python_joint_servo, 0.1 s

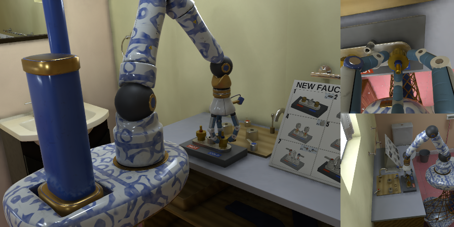R joints -26 24 -34 129 25 33 102, 409 -18 78, 0 1 -100, -62 -78 -1, 36, tips 0 -24 146, 24 14 147, -22 15 147. Torso joints 588. Base. Camera -497 -747 539, 64 70 -30, 72 -69 -7
arm.servo_j([-0.458, 0.426, -0.586, 2.244, 0.442, 0.582, 1.776])
arm.gripper.move(0.036)
arm.move_thumb(0.000, -0.024, 0.146)
arm.move_index(0.024, 0.014, 0.147)
arm.move_middle(-0.022, 0.015, 0.147)
torso.move(0.588)
base.move(0.000, 0.000, 0.000)

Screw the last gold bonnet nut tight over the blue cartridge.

arm.servo_j([-0.438, 0.430, -0.560, 2.244, 0.434, 0.573, 1.711])
arm.gripper.move(0.040)
arm.move_thumb(0.000, -0.028, 0.146)
arm.move_index(0.026, 0.015, 0.147)
arm.move_middle(-0.024, 0.016, 0.147)
